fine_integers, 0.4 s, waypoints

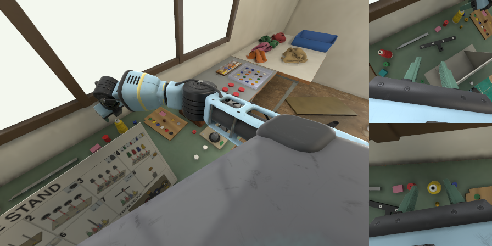R 679 53 933, 44 22 -87, 43 -90 0, 60. L 416 345 1124, 46 -21 -86, -43 -90 0, 42. Base. Head -30 50. Camera 153 -39 1363, 56 -32 -77, -50 -87 0
67946,5327,93324,-28566,-6488,-7553,5951,41571,34472,112416,28554,-6417,7828,4240,0,0,0,-5252,8733

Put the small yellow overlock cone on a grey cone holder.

67958,5226,87006,-28577,-6493,-7599,5951,41574,34470,112412,28554,-6416,7827,4240,-21,8,2,-5242,8732
